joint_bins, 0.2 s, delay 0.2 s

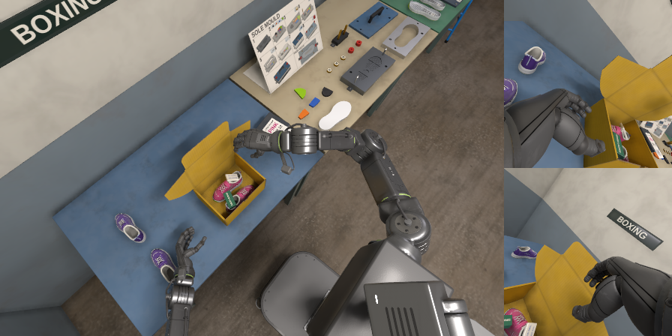R joints 60 47 -40 119 52 -70 32, 558 -138 333, 36 19 -91, 83 39 41, 42, tips 12 12 104, 18 66 105, 3 66 105, -11 67 102, -23 69 92. L joints 69 61 -101 101 47 8 121, 543 137 139, 6 -98 -18, -95 -11 29, 49, tips 12 -8 105, 18 -70 106, 3 -70 106, -10 -71 103, -23 -72 92. Torso joints 732. Base. Camera 303 137 1084, 25 -30 -92, -76 -64 1

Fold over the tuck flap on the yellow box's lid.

136 118 125 112 123 130 125 134 128 128 128 128 128 128 128 128 128 128 128 128 128 128 128 149 107 108 97 112 143 168 157 128 128 128 128 128 128 128 128 128 128 128 128 128 128 128 128 128 128 128
